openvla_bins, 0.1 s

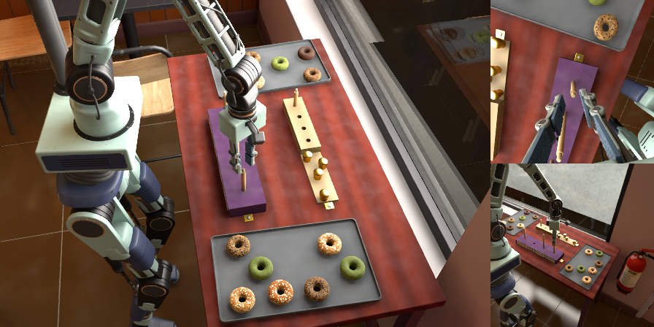R -5 -4 1263, 1 64 77, -75 51 -41, 30. Base. Camera 1113, -1 -64 -76

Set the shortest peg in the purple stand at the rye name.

135 116 136 128 128 128 55 128 128 128
